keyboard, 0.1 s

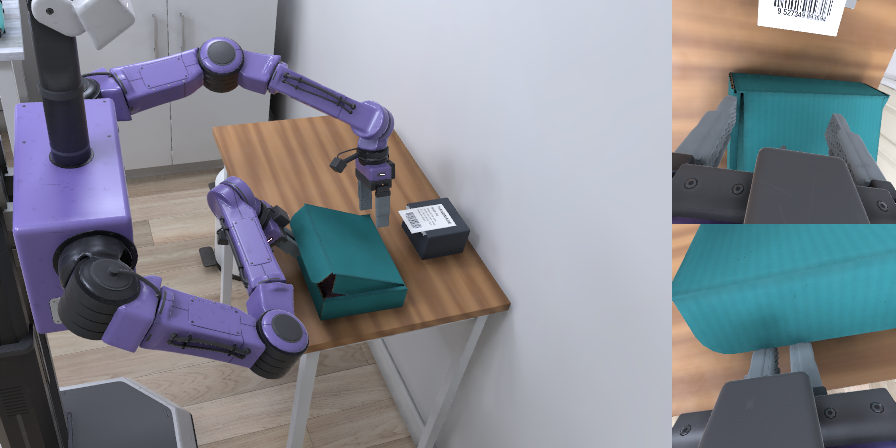R 50 1083 1099, 65 73 21, 31 0 -95, 16. L 219 1046 1192, 16 94 -30, 28 -34 -90, 90. Base. Camera 1151, 9 67 73, 99 -13 0

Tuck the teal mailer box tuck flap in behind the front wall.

L> a10 s3
